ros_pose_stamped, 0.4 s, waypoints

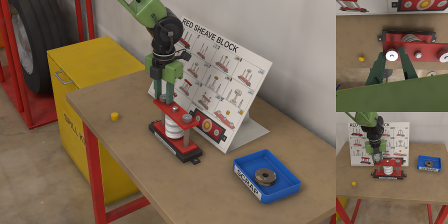R 903 -6 121, 0 0 -100, 49 -87 0, 35. Base. Camera 521 -1070 857, 29 77 -57, 94 -34 1
pose: {position: {x: 0.9027, y: -0.0059, z: 0.1212}, orientation: {x: -0.968, y: -0.251, z: -0.001, w: 0.001}}
gripper: {position: 0.0349}
base: {forward: 0.0000, left: 0.0000, turn_left: 0.000}

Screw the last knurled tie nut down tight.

pose: {position: {x: 0.9027, y: -0.0060, z: 0.1210}, orientation: {x: -0.859, y: -0.512, z: 0.000, w: 0.001}}
gripper: {position: 0.0000}
base: {forward: -0.0001, left: 0.0001, turn_left: 0.000}
